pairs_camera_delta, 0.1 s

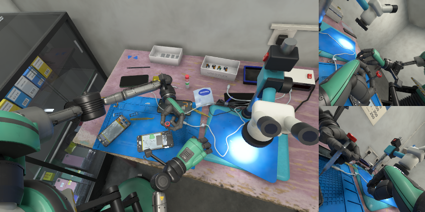R 158 146 648, 61 6 79, 46 -84 -29, 0, tips 14 39 124, 21 48 125, 4 50 125, -12 51 122, -28 53 109. L 33 95 657, -43 86 -28, -88 -33 33, 0, tips 18 -37 106, 19 -53 107, 6 -46 62, -10 -43 56, -22 -42 51. Camera 694, -15 -52 -84

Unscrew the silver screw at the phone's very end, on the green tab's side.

R: position x=+0 y=+0 z=+0 grip=+1 thumb thumb_x=+1 thumb_y=+3 thumb_z=-1 index index_x=+0 index_y=+1 index_z=+0 middle middle_x=+0 middle_y=+0 middle_z=+0 ring ring_x=+0 ring_y=+0 ring_z=+0 little little_x=+0 little_y=+1 little_z=+0 | L: position x=-1 y=-1 z=-1 rotation rx=+0.9 ry=-1.9 rz=+0.4 grip=+1 thumb thumb_x=+2 thumb_y=-16 thumb_z=-9 index index_x=+3 index_y=+15 index_z=-10 middle middle_x=+0 middle_y=+0 middle_z=+0 ring ring_x=+0 ring_y=+0 ring_z=+0 little little_x=+0 little_y=+0 little_z=+0
